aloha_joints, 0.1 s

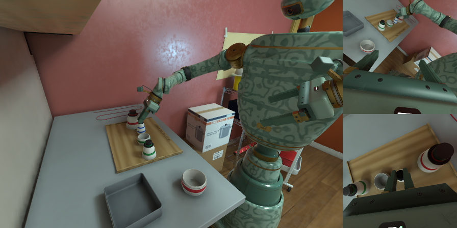R joints 37 63 -42 104 61 -82 -98, 523 -438 99, 52 -22 -82, -38 -92 1, 18. L joints 54 50 -42 130 -104 74 -19, 372 68 294, 7 -83 -56, -92 -27 29, 110. Torso joints 382. Base. Camera 845 205 449, -58 -71 -41, -78 62 3
[0.949, 0.879, -0.741, 2.275, -1.822, 1.284, -0.326, 1.00, 0.637, 1.108, -0.730, 1.810, 1.060, -1.423, -1.713, 0.17, 0.382, 0.000, 0.000, 0.000]

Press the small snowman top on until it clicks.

[0.951, 0.877, -0.742, 2.274, -1.822, 1.284, -0.327, 1.00, 0.684, 1.125, -0.720, 1.872, 1.137, -1.505, -1.698, 0.08, 0.383, 0.000, 0.000, 0.000]
